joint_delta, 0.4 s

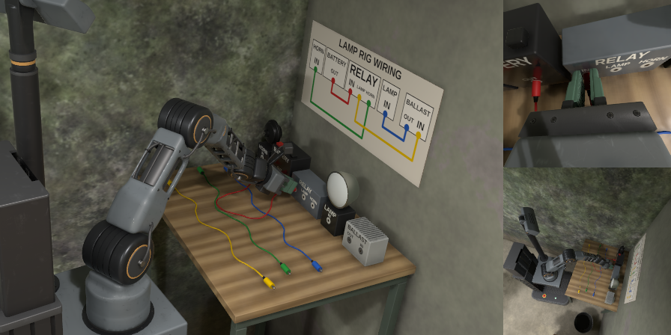R joints -23 37 97 71 -29 128, 667 169 49, 86 -12 -50, -14 -99 1, 13. Torso joints 402. Base. Camera -416 -1026 951, 55 69 -47, 81 -57 10

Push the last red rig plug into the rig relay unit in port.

R500499502498500502511 B500500500
